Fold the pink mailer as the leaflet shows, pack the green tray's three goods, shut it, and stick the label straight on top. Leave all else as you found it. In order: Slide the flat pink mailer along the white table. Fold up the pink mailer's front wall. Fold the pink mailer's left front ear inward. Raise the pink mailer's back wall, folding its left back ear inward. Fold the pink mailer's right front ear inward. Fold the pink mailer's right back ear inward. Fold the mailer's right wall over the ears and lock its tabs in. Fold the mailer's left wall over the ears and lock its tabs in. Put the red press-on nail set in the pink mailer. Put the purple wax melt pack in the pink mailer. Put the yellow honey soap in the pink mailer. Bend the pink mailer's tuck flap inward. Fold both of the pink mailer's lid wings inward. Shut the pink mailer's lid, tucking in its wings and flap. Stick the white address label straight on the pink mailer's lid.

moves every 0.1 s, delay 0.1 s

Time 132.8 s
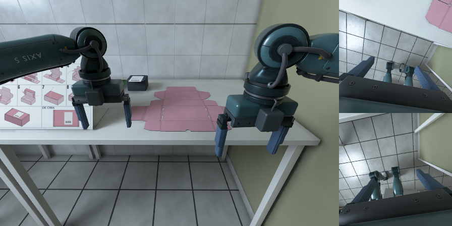C530 R539565314501600499600499506110e608523286 L452568343500600500600500507110e400524291 E496530

hold
R500499500 L500499500
R500495500e500495500 L500495500e500495500
R500489500e500489500 L500489500e500489500
R500485500e500484500 L500484500e500484500
R500481500e500481500 L500481500e500481500
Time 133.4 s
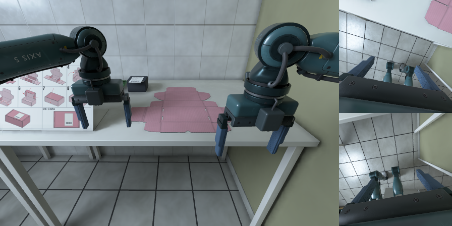C530 R539565314501600499600499506110e608522286 L452568343500600500600500507110e400523291 E496530

R500477500e500479500 L500477500e501479500
R500474500e499478500 L500475500e501478500
R500477500e499479500 L500477500e501479500
R500481500e500481500 L500480500e500480500
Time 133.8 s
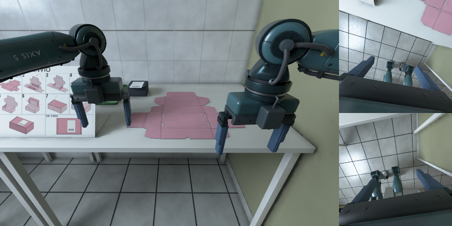C530 R539563314500600499600500506110e608521286 L452567343500600500600500507110e401522290 E496530

R500481500e500481500 L500481500e500480500
R500481500e500481500 L500482500e500481500
R500482500e500481500 L500482500e500482500
R500483500e500482500 L500483500e500482500
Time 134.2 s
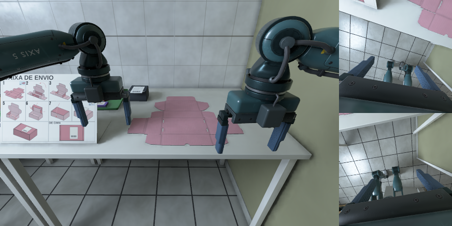C530 R539563314501600499600500506110e608521286 L452566343500600500600500507110e401522290 E496530

R500483500e500482500 L500483500e500482500
R500482500e500482500 L500482500e500482500
R500482500e500482500 L500482500e500482500
R500482500e500482500 L500482500e500483500
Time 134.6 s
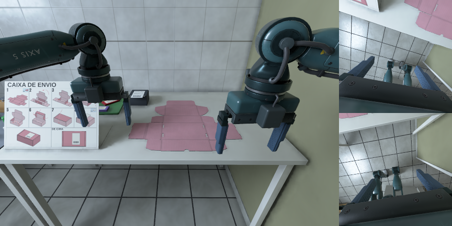C530 R539563314501600499600499506110e608521286 L452567343500600500600500507110e401522290 E496530

R500483500e500482500 L500482500e500483500
R500483500e500483500 L500483500e500482500
R500483500e500483501 L500483500e500482500
R500480500e500481500 L500480500e500481500
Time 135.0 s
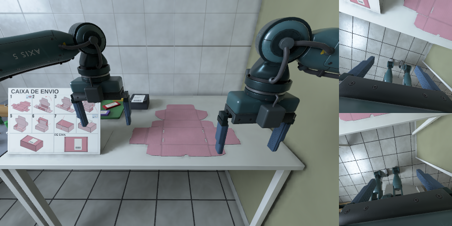C530 R539564314501600499600499507110e608521286 L452567343500600500600500507110e401522290 E496530

R500480500e500481500 L500480500e500481500
R500482500e500481500 L500482500e500482500
R500483500e500481500 L500483500e500482500
R500482500e500482500 L500482500e500482500
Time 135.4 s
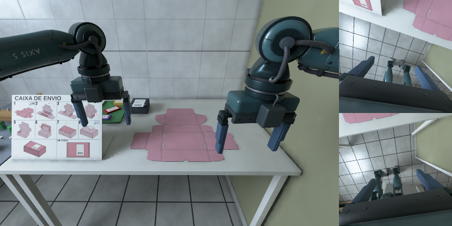C530 R539564314501600499600499506110e608521286 L452567343500600500600500507110e401522290 E496530

R500482500e500482500 L500482500e500482500
R500483500e500482500 L500483500e500482500
R500486500e501483500 L500486500e499483500
R500491500e501487500 L500491500e499487501
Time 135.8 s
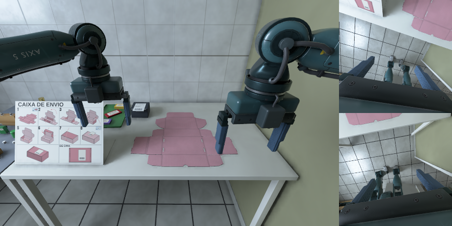C530 R539564314501600499600499506110e608522286 L452567343500600500600500507110e401522290 E496530

R500496500 L500496500
L500499500
hold
hold
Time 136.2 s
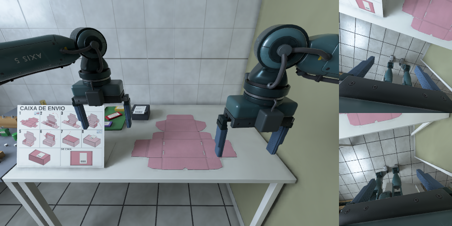C530 R539565314501600499600499506110e608523286 L452568343500600499600500507110e400524290 E496530

hold
E500501
E500514
E500539
E500564
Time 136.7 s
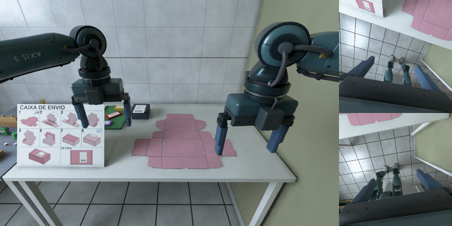C531 R539564314501600499600499506110e608522286 L452568343500600500600500507110e400523291 E496531

E500574
E500560
hold
hold
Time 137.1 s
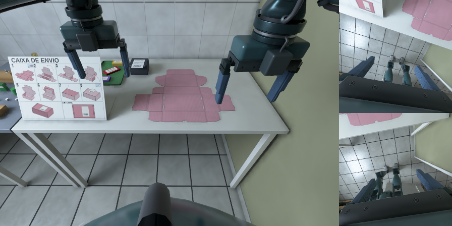C547 R539558316501600499600499506110e608516288 L452561344500600500600500507110e400517292 E496548

hold
hold
hold
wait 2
R489502498498503505460 L512503500500497494460
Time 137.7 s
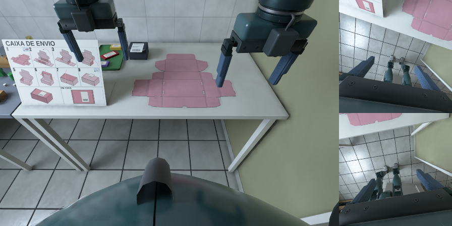C549 R539558316501600499600499506110e608515288 L453561345500600500600500507110e401516293 E496549

R476503495496507511460 L526506499499494487460
R460503492492511519460 L542508497497489479460
R447501489488515525460 L556507495495484472460
R443496488485519527460e497511507 L560502494491481469460e497521505
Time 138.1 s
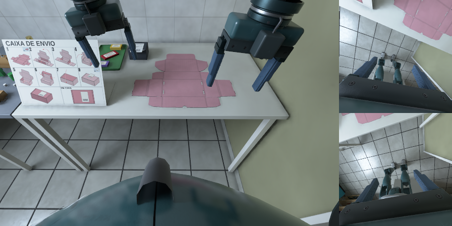C549 R526559314479597492598521492087e607519291 L467563344524597498595477520087e400523295 E496549

R444490487482520527460e498510506 L558495494488480469460e497520503
R447484489479520526460e498511506 L554487494485479469460
R451479492477521525460 L549482495482478469460
R455474496474521525460 L542476498479478469460
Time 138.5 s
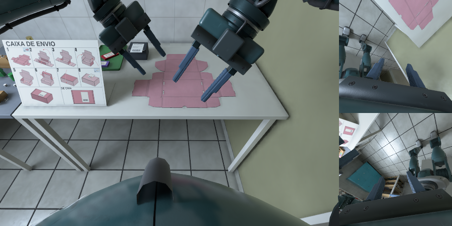C549 R502554309440577479576547455051e605524294 L492560341566575496565446554051e399532296 E496549

R460470500472521524460 L536472500477479469460
R465467506470521523463 L529469504474480470463
R470466510468520522500 L523467507472480470500
R476467516467519521500 L515468511470481471500e496519497
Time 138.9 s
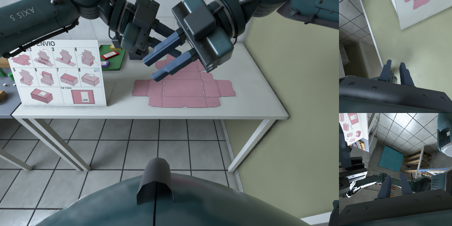C549 R485540309411540477539538416015e604531297 L507548342593538501517454587015e398542296 E496549

R482468521466519520500 L508469514468482471500e497518497
R488471526464519520500 L500471519467483471500e498520497
R493475530463518519500 L494474522466484471500
R498480535462517519500 L488480526465485472500
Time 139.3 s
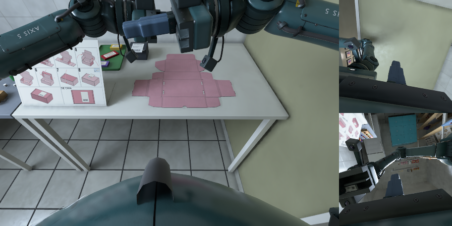C549 R477527319400504493507493400000e603538299 L509535350598499520480503598000e397550294 E496549

R502485539461517519500 L483486528465485472500
R508493542461517518500 L478493529464486472500
R512500543461517518500 L474499529464486472500
R516508544460516518500 L471507529464486472500
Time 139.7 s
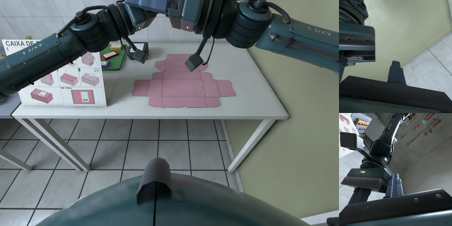C549 R479521337405481524493437423000e601548299 L501530362585478548474563573000e396559292 E496549

R521517547460517518500 L468513526465487471500
R526527547460518517500 L465519523465487471500
R530536545459519517500 L463523520464488472500
R529536534460517519500 L464536518464487473500
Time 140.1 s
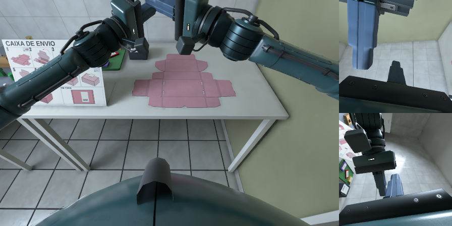C549 R488529356420483558503403476000e600560297 L487538374561480577501597525000e396570287 E496549

R530542530461518519500 L465542514465486473500
R532548525462519519500 L466547508465485473500
R534553520462520520500 L466550502466484473500
R535556513463521520500 L467553496467482473500
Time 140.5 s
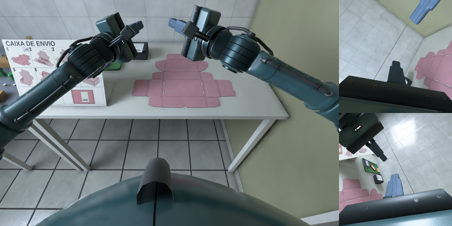C549 R501549369441506581533411530000e599571293 L471557378538506592542588477000e397581281 E496549

R535558507465522519500 L468555491468481474500
R536560500466524519500 L470556484469480476500
R537560493466526518500 L471555478469478477500
R537559486467528517500 L473553472470477478500
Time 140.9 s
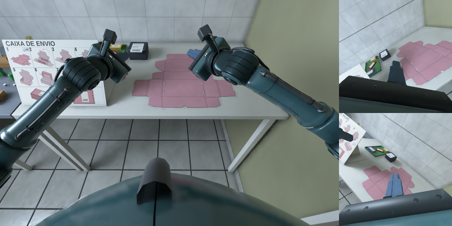C549 R517576371464539585570451552000e598581287 L457581372519540590579548462000e399590273 E496549

R537559480469530516500 L473552467471475480500e503515484
R536557473471532514500 L474548462473473482500e503513484
R534552469473531512500 L475543461475472485500
R526538474479525508500 L480532468481477490500
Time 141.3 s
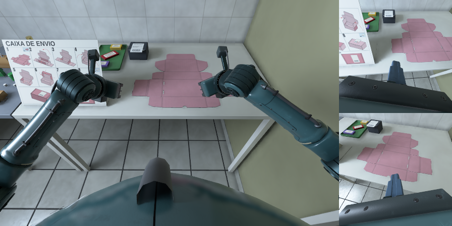C549 R533602361487571569596491527000e598589280 L445603357504571570599508486000e400597266 E496549

R518524482486517504500 L485520477487484495500
R509511491494509501500 L492509489493492498500
L498503497
R500500500500500500500 L500500500
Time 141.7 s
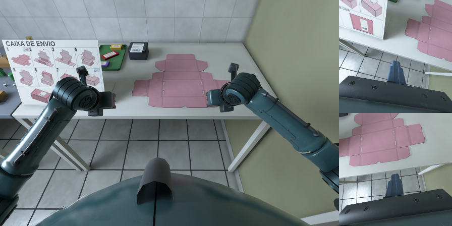C549 R540611354497582558600500506000e598591278 L440611348497582557600500506000e401599264 E496549

hold
hold
hold
B503500499
B514499498
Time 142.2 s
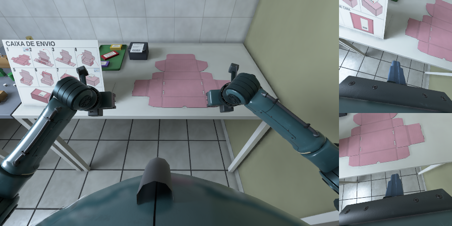C549 R540611354496582557600500506000e598591278 L440611348496582557600500506000e401599264 E496549

B528497495
B541495493
B551494491
B557494490
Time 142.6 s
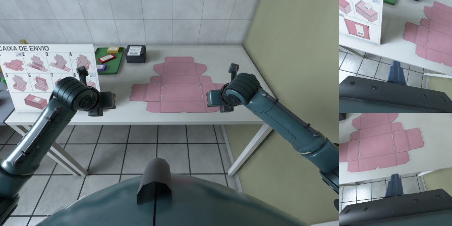C549 R540611354496582558600500506000e598591281 L440611348496582557600500506000e401599267 E496549

B558494490
B555494490
B548495491
B538496493
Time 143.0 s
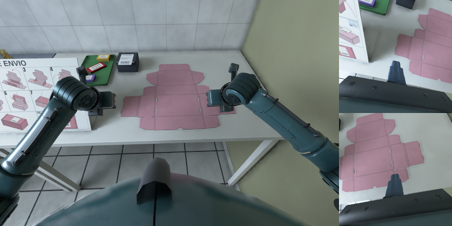C549 R540611354496582557600500506000e598591279 L440611348496582557600500506000e401599266 E496549

B525497496
B512499498
hold
hold
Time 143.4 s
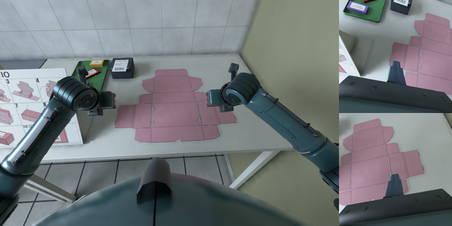C549 R540611354496582557600500506000e597591277 L440611348496582557600500506000e401599263 E496549

hold
hold
hold
hold
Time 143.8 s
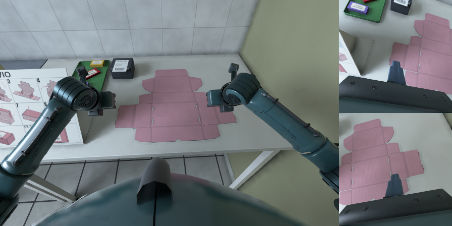C549 R540611354496582557600500506000e598591278 L440611348496582557600500506000e401599264 E496549

R506513522503500500500 L507514523503500500500
R513526545505500500500 L514528546505500500500
R515532553505500500500 L517533554506500501500
R515531553506500500500 L517533553506500501500
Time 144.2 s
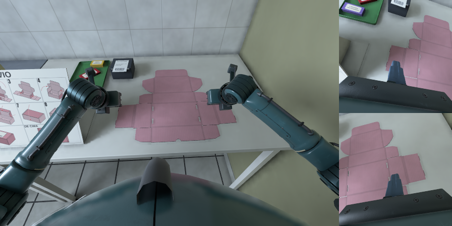C549 R543618367496579561600500506000e595592279 L444619361496579561600500506000e409600270 E496549

R514530551507500500500 L517532551506501500500
R514531550507500500500 L517532551507501500500
R513532545505499501500 L515533546506500500500
R510532536504499500500 L512534537505500500500
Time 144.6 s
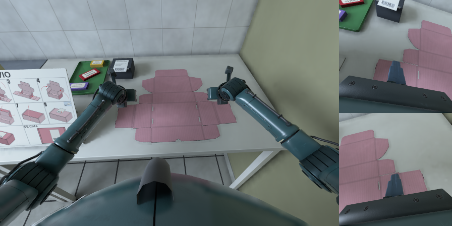C549 R549632390496573568600500505000e586593286 L451633384496573568600500506000e423598280 E496549

R506531520503500500500 L507533522
R502529507 L503529508
R500518501 L501517501501500500500
L501506500
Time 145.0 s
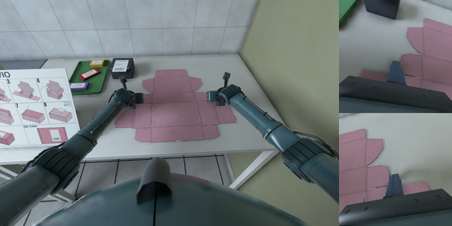C549 R551644398496571571600500506000e580594289 L453646392496571570600500506000e431596284 E496549

hold
L500504500
hold
hold
B498502500
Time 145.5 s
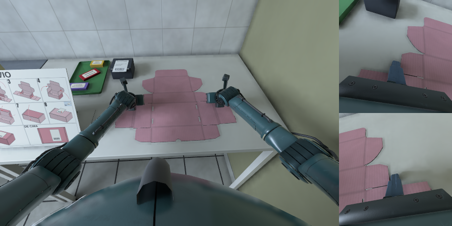C549 R551644398496570571600500505000e580594289 L453646392496570571600500506000e431597284 E496549

B493509500
B486518499
B481524499
B480525500
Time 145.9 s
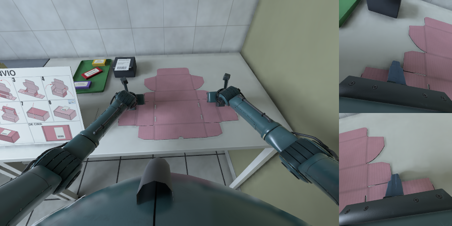C549 R552644399497569572600499505000e579594289 L454646393497570572600499505000e431597284 E496549

B483523500
B488516499
B495507499
hold
